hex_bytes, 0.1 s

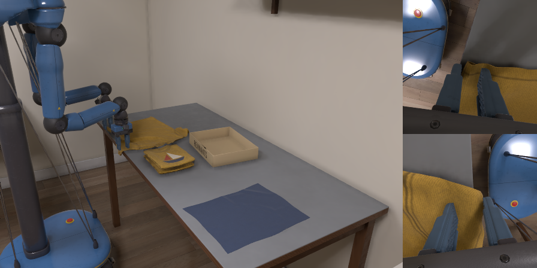R -390 739 1613, -1 100 -1, -80 -1 -60, 36. L -535 738 1886, -2 100 -1, 80 2 60, 24. Base. Camera 1553, 0 38 92, 100 -1 0

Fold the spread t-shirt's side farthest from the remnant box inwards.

8037DD800800800800F7A80280D7FF800800800FFF800800800
